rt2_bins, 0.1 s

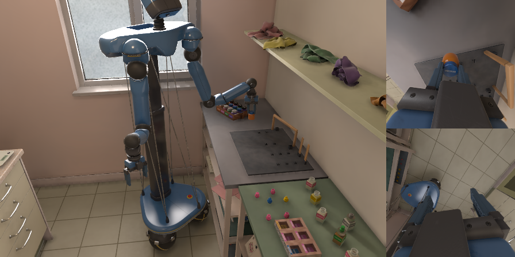R 336 -470 992, 5 -5 -100, 0 -100 5, 94. L 354 545 1013, 6 6 -100, 88 47 8, 35. Base. Camera 1359 -1067 1947, -61 61 -50, 71 70 -2

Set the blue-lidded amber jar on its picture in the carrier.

0 128 128 128 128 128 128 0 110 136 128 130 129 118 254 128 128 128
